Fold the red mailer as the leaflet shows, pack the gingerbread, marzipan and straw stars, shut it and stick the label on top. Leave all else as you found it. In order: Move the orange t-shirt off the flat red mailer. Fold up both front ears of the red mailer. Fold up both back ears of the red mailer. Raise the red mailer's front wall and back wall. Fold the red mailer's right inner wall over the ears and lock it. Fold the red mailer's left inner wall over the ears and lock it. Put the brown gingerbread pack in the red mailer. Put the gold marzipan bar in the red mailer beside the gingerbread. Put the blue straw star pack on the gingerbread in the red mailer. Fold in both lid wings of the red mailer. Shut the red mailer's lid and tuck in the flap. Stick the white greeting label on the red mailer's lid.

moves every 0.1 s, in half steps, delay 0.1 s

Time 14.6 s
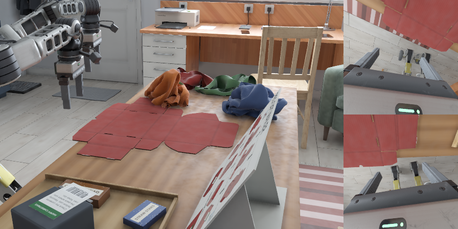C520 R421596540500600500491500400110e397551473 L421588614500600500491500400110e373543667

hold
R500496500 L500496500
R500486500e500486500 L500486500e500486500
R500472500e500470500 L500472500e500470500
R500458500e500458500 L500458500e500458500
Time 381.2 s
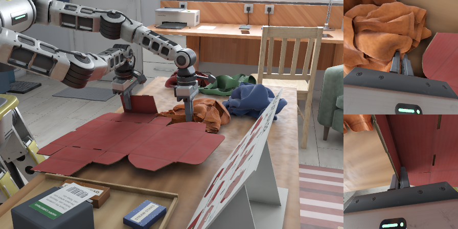C520 R456622602506598519457520412003e429566522 L511626580509599495469498405008e443547608

hold
hold
hold
hold
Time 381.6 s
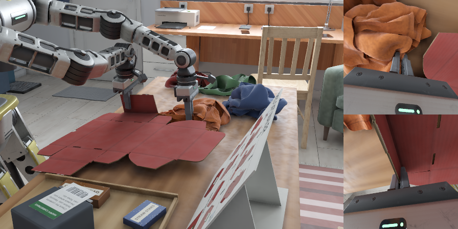C520 R455622602504598517456517412003e428565525 L511626580509599495469498405008e443547608

hold
hold
hold
hold
hold
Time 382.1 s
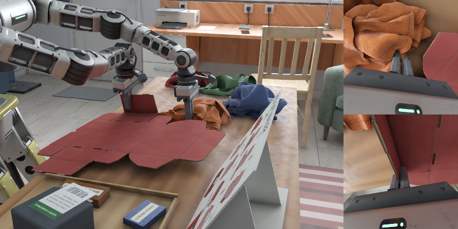C520 R455622602504598517457517412003e428565525 L511626580509599495469498405008e443547608

hold
hold
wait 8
R472500513516502498500
R469500511530502491500
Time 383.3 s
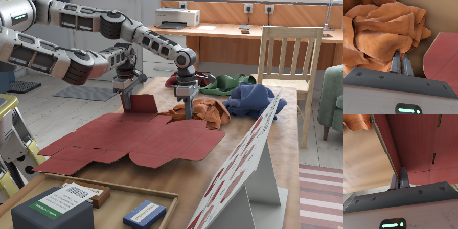C520 R455622602505598518457518412003e428565525 L511626580509599495469498405008e443547608

R467500510535502490500
R465498510535500490500
R465498510535500487500
R463500509537500488500e488538442
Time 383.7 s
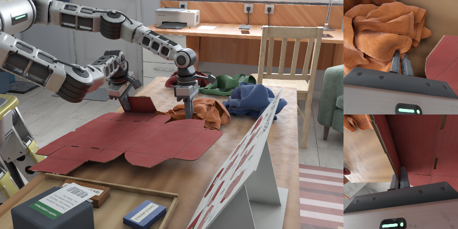C520 R454622601517590541461544419003e429572510 L511626580509599495469498405008e443547608

R462500511537500488500
R461500512535500487500
R462502511535500487500
R467502507535500487500
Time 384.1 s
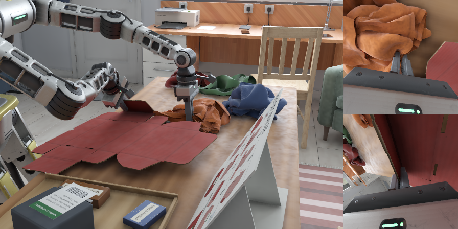C520 R453622601528574561469567433003e426580498 L511626580509599495469498405007e443547608

R467502507536500485500
R468502508534498484500
R468504508534498484500
R470502506533500486500
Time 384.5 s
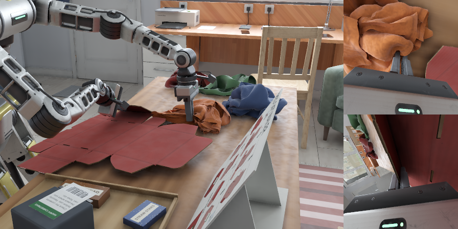C520 R451623601535553577479584451003e418589489 L511626580510599495469498405007e443547608

R472502506521500490500
hold
L514496500499500494490
hold
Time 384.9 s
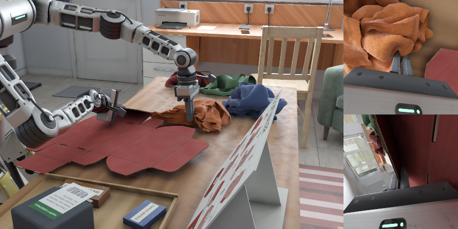C520 R450623601538542582485591461003e410594486 L512626580510599495469498405006e443547608

L516494498
hold
hold
hold
hold
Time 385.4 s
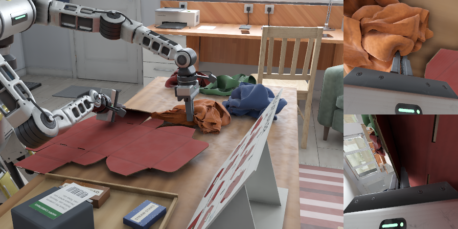C520 R450623601538542582485591461003e410595486 L512626579510599495469498405005e443547607

hold
hold
hold
hold
hold
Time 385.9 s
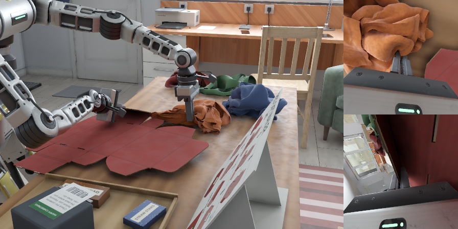C520 R450623601538541582485591461003e410595486 L512626579510599495469498405005e443547607

hold
hold
hold
R480502506
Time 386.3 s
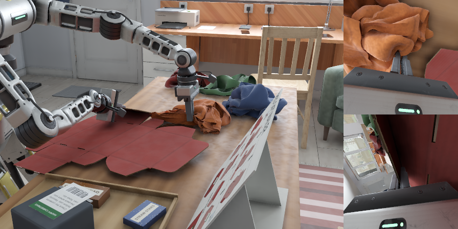C520 R450623601538541582485591461003e410595486 L512626579510599495469498405005e443547607

hold
hold
R480502506501500503500
hold
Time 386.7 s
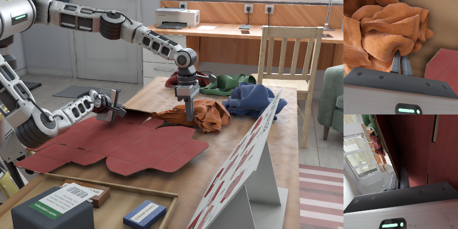C520 R450623601539541582485591461003e410595486 L512626579510599495469498405005e443547607

hold
hold
hold
hold
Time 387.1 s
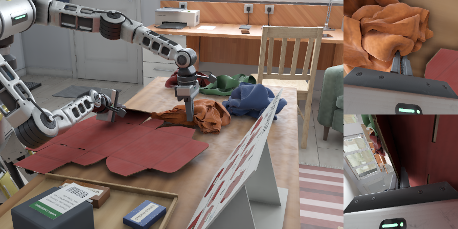C520 R450623601538541582484591462003e410595486 L512626579510599495469498405005e443547607

hold
hold
hold
hold
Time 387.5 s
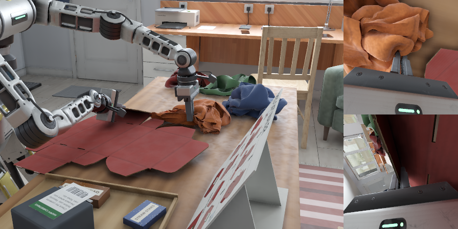C520 R450623601538541582484591462003e410595486 L512626579510599495469498405005e443547607

hold
hold
hold
hold
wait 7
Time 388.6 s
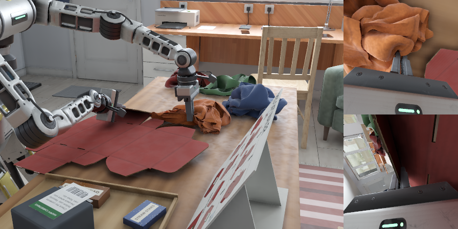C520 R450623601538541582484591462003e410595486 L512626579510599495469498405005e443547607

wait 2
R488502504501498503500
R494500501
R498500499502496501500e514488493
R502498497502496501500 L512496500499500494535
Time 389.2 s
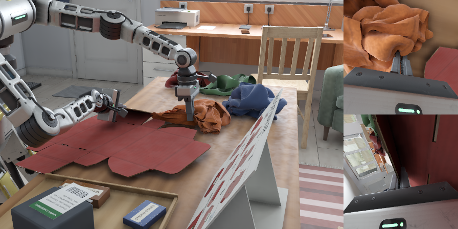C520 R451623600537541583484591462003e411594485 L512625580510599495469498405005e443547607

R503498495501496503500
R511496490
R515494488498498499500
R514490490500496500500 L500496500500500500503
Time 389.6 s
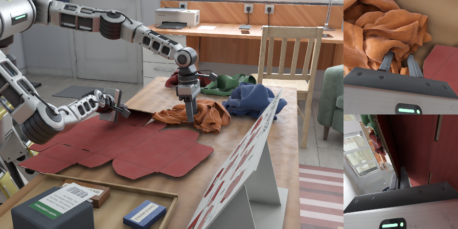C520 R452622599535541584483591462003e415591484 L514625579513599494469498405040e443547607

R509488489500496500500 L499474502
R508488488500496500500 L498452503500500500504e505456525
R505486489500496500500 L493440507
R502486489 L490442512
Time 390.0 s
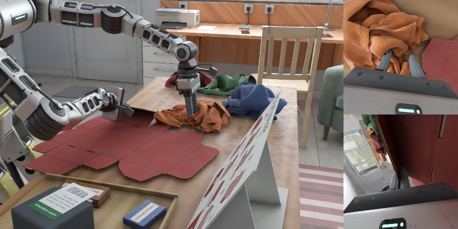C520 R454619597532541585483591462003e419587481 L513618580513599494469498405047e443543610

R502486489498496499500 L485450519495510497500
R502486489500496500500 L480460523491520492505
R502486489500496500500 L476470530488528490500
R500486488500496500500 L475478531486532488500
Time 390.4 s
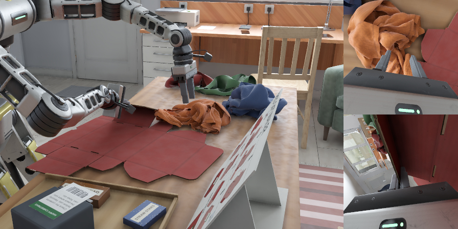C520 R454616595530542586483591462003e422583478 L510608584516598489460496409052e442533623

R502484489 L474480533486532488500
R502484489500496500500 L474482533486532488505
R502486489500496500500 L474482533484532487500
R501488491500496500500 L471484533484532487500e460498565
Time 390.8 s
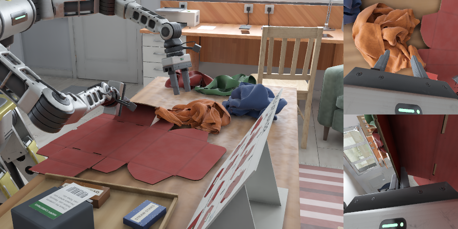C520 R455613592528542587484591461003e424579475 L504604591521594474438492422057e435531640

R499492494 L467490529486532488500e460502557
R499496497501498498500 L465496525487532487505
L461508520486532488500
L460516514486532488503
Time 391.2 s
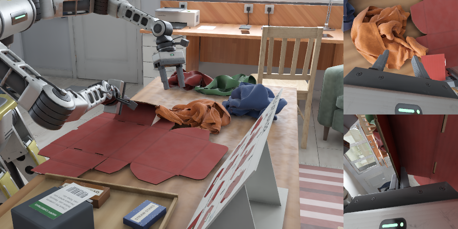C520 R455612591526541587484591462003e425577474 L497602597522589460421492440062e426532653

L460522507486532488500
L460524503484532487500
L461526501484532487500
L461526501487532487505
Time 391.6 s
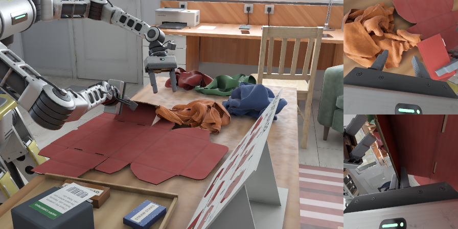C520 R455612591526541587484591462003e425577474 L488607599518582445408494461065e419539661

L461526498487532487500
L464524500486530488500
L477516502491520492500
hold
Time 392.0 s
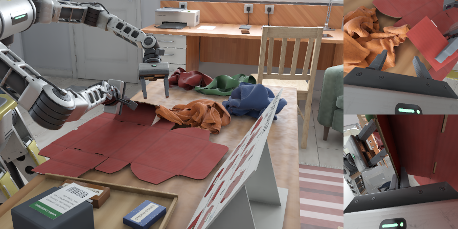C520 R455612591526541587484591462003e425577474 L480612599512575435402500482070e413545664

hold
hold
hold
R504502508489500505500 L504494512503486509497
R508504513478500512500 L507488526506474516494
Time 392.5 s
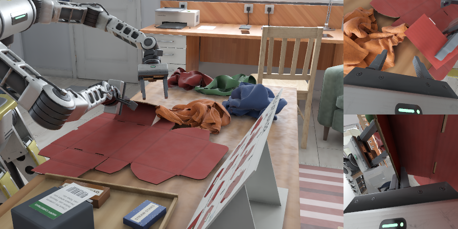C520 R455612591526541587484591462003e425577474 L480612599512574434401501484070e413546664

R509506515471500515500 L509484534506468516500e493472510
R507510514471500515500 L509486534506468516497
R506510513471500515500e539434550 L510484533506468516500
R508510513472500513500 L508482532508468517497
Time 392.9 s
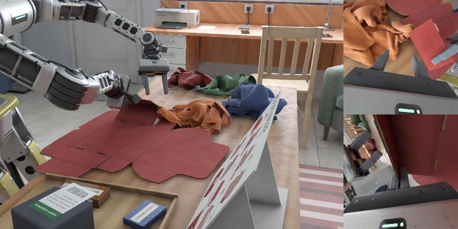C520 R456613594521559578475581446003e434566481 L482609605516579440408491463061e411541666

R508510513472500513500 L508480532508466517500
R507512512472498513500 L510480528506466516500
R507510512472498513500 L511478527505468518500
R507512512471500515500 L510474525507468519495
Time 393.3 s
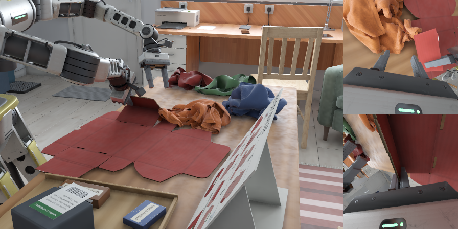C520 R458616597514575564467565431003e439555493 L484605612520584449421483441058e410537668

R507512512471500515500 L511472524508468517500
R505512511475500512500 L510472521506468516497
R503508507484500506500 L511472519506468516500
R502502504495500504540 L511472517506470516500
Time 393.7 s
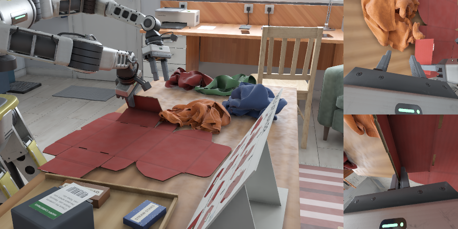C520 R459618599505588547461546420003e439552505 L486599617520588458441477423050e410533667

R502500501500500500540 L508482510505482511500
R501500498500500500533 L502494504502494504500
hold
R500500500
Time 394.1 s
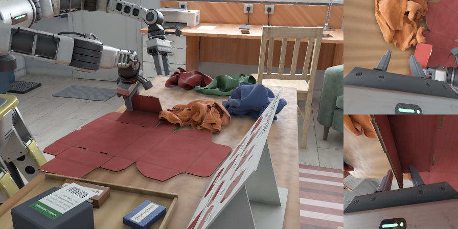C520 R459619600504589545461543419050e439552507 L487595619519591464454475415050e412530666

hold
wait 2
R498496499500500500503e502490497
R495474489e508476484
R490450479e512464467
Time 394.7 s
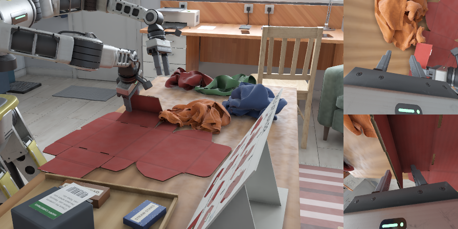C520 R459618599504589545461543419053e439551507 L487596619519591464454475415050e412531666

R487438472e512460460
R487440472501498498503e510464463 L500500500
R489452473500486493500e507468464
R493466474497474486500 Le501492498
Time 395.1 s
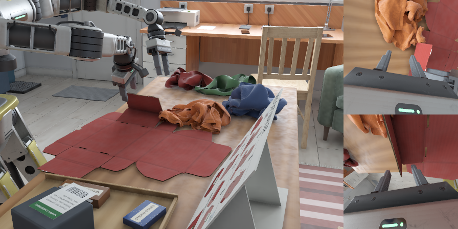C520 R456605594504589546463544418056e441543500 L487595619519591463454475415050e412531666

R500476471497468483500
R504484469497466483503
R506494466497466483500
R509500465496466481500
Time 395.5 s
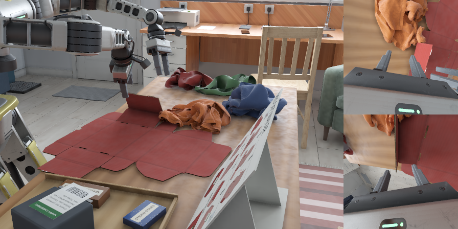C520 R456601587505589545488545411059e442539493 L487596619519591464454475415050e412530666

R510504466496466481500
R510506466498466482500
R511508464498466482500
R511508464498466482504
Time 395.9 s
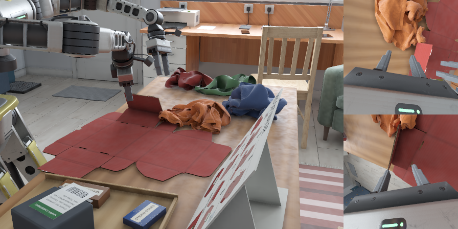C520 R459601580506589544518543411059e442538487 L487596619519591464454475415050e412530666

R514510468496466481500
R517512470496466481500e497494479
R519516474498466482500
R523516479498464482500
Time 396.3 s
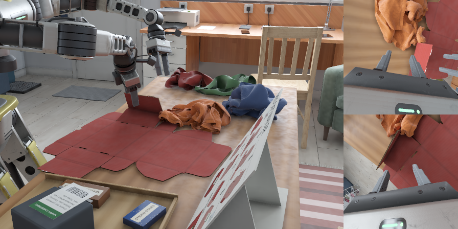C520 R462604573508590544545536418063e441538481 L487596619519591464454475415050e412530666

R525520483496466481500
R528522487496466481503
R527524491496466481500
R529524493498466482503
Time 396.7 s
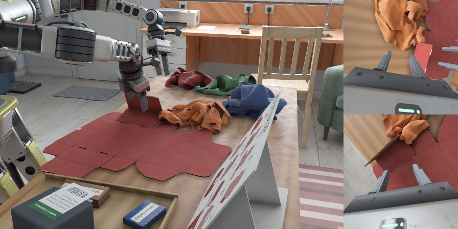C520 R467608570509589544569526433066e440541479 L487595619519591464454475415050e412530666

R528522494498466482500
R528522494498466482500
R528524494497464479500e498512506
R526524493497464479500e498512506
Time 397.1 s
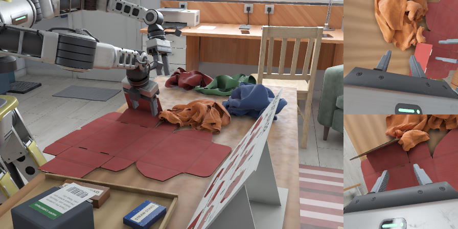C520 R473613568510589545587514452068e440545480 L487596619519591464454475415050e412530666

R526524493496466481500e499512509
R526522493497470483503
R517512497498480489500
hold
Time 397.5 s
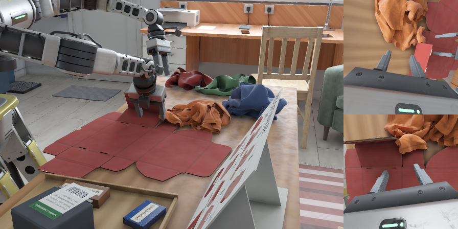C520 R479618567511589545597501474071e440547481 L487596619519591464454475415050e412529666

R500500500
hold
hold
hold
R501500491506498499496 L486496481511500490500
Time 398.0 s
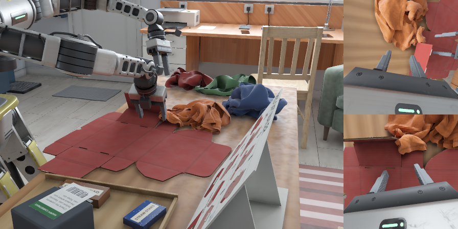C520 R479618567511588545597500476071e440548482 L487596619519591464454475415050e412529666

R500500481509494497492 L469494463520500480497
R499500476511494498500 L463492454525500473500
R498498477511494498496 L463492454525500473500
R500498478511494498500 L465496455525500476500
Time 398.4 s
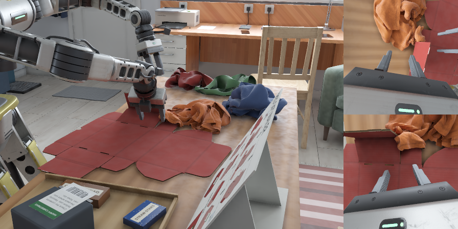C520 R479618563511585551598500479059e438550476 L481594612532592477452495413047e409527668

R498500477511494498496 L466500454525500476500
R500500478513492499500 L470506451525500476500
R499502480513492499496 L472510451524498475497
R500502478510494499500 L474512452524498475500
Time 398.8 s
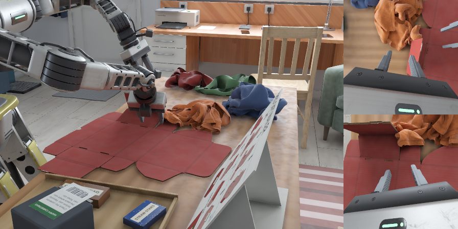C520 R479618558509580559599500485050e435553469 L474595601549587494453520414047e412525665

R497500479510494499500 L474514452524500475500
R499498487 L475516450518500480500
L481522452510500488500
L498532467
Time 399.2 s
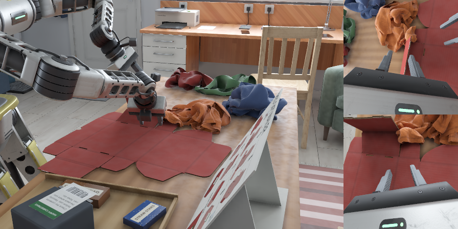C520 R479618555508577564599500488051e432556465 L469598591562578507458540418044e424527655

L513544484501500498497e523518472
L525550498
L531550504
L531546508
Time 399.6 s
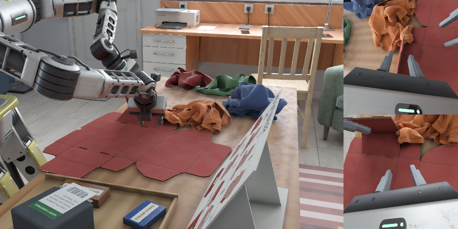C520 R479618555508577564599500488051e433556465 L472607588563577508459542419041e430532648

L529544510
L526540508
L521532504
L512518503
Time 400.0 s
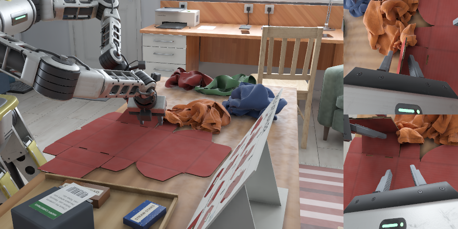C520 R479618555508577564599500488051e433556465 L478616589563577508459541419041e431537647

hold
hold
L498500499500500500460
hold
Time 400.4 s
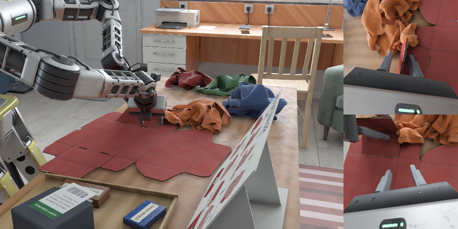C520 R479618555508577564599500488051e433556465 L479618590563577507459541419041e431539646

hold
hold
hold
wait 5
L502500501499500502500
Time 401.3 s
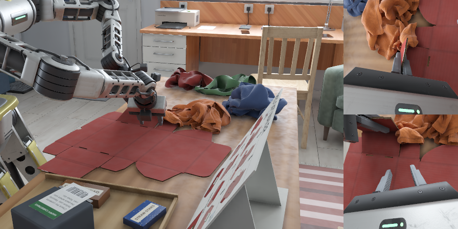C520 R479618555508577564599500488051e433556465 L479618590563577508459542419002e431539646

L502502504488500507500
L504506505477502513500
R500500500 L503506509471500515500e473488537
Re502496501 L503506509471500515500
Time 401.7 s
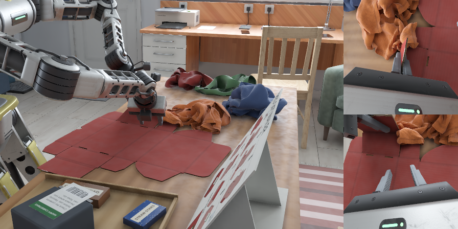C520 R479618555508577564599500488051e433556465 L480619591558581499456530415002e429538650

L504506508472500513500
L504508508472500513500
L503510509474500514500
L504508508474500514500
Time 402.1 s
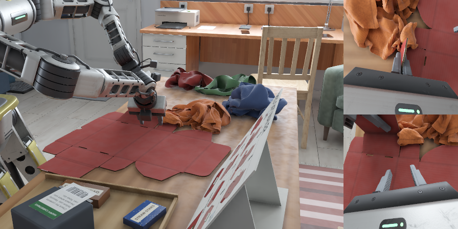C520 R479618555508577564599500488051e433556465 L480620592549585481454507411002e424536656

L502504504483498508500
hold
L500500500
hold
R502500504
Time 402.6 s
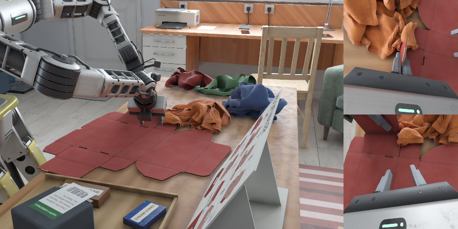C520 R479618555508577564599500488051e433556465 L481621593545585473455496411002e421536658

R507502519501500498500
R514502538503500499500
R517502547
R519502548503500499500
